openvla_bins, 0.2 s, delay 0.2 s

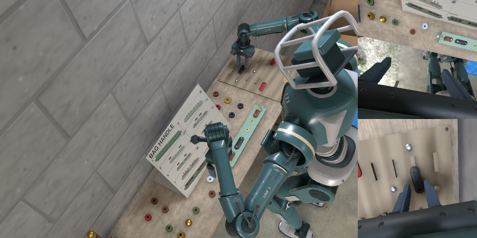R 339 -294 1909, 9 67 74, -87 -31 39, 30. L 158 160 1334, 19 55 81, 53 -75 39, 110. Base. Camera 1493, -19 -55 -81

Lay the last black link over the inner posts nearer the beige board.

129 133 134 128 127 129 69 128 128 128 128 128 128 255 128 128 128
